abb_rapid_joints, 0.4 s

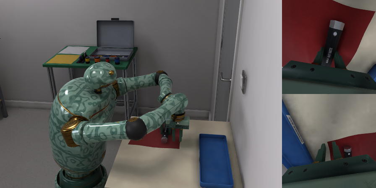R joints 126 11 -96 79 -109 110 117, 580 -19 73, 0 0 -100, -100 -8 0, 22. L joints 116 34 -90 113 132 -111 30, 498 111 18, 0 -1 -100, 100 9 0, 32. Torso joints 134. Base. Camera 742 -1263 933, -24 87 -44, 97 25 -3
T_ROB_R: MoveAbsJ [126.0,11.3,-95.9,79.3,-109.4,109.7,117.2], vmax, fine, tool0;
T_ROB_R: g_MoveTo 21.5;
T_ROB_L: MoveAbsJ [116.1,33.6,-90.1,112.8,131.9,-110.5,30.0], vmax, fine, tool0;
T_ROB_L: g_MoveTo 31.9;
Set_torso [133.7];
Set_base [0.0,0.0,0.0];

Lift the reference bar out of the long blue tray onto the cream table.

T_ROB_L: MoveAbsJ [116.0,33.6,-90.1,112.8,132.0,-110.5,30.0], vmax, fine, tool0;
T_ROB_L: g_MoveTo 46.9;
Set_base [0.2,-0.1,0.0];
